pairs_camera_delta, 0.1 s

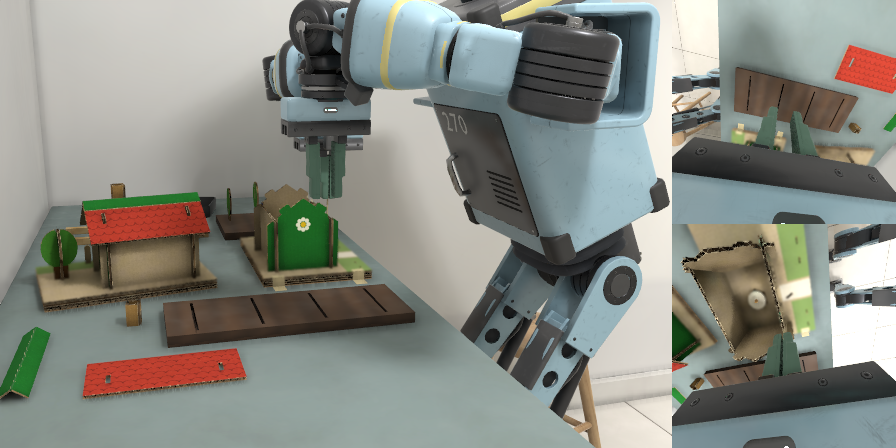R -15 -57 1182, -2 97 24, 96 -5 27, 1. L -14 -48 919, 0 97 24, -96 7 -28, 20. Base. Camera 361, 1 -97 -24

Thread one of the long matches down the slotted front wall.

R: position x=+0 y=+5 z=+1 grip=-1 | base forward=+0 left=+0 turn_left=+0.0
